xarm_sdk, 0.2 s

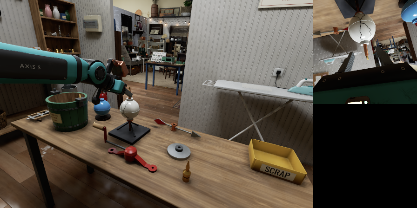R 543 228 250, 75 35 -56, -43 90 0, 65. Camera 206 -389 471, 62 69 -36, 76 -65 5
arm.set_servo_cartesian([542.7, 227.9, 249.8, -179.7, 55.7, -154.4])
arm.set_gripper_position(503)

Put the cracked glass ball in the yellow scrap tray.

arm.set_servo_cartesian([544.8, 228.9, 248.7, -179.9, 55.6, -154.4])
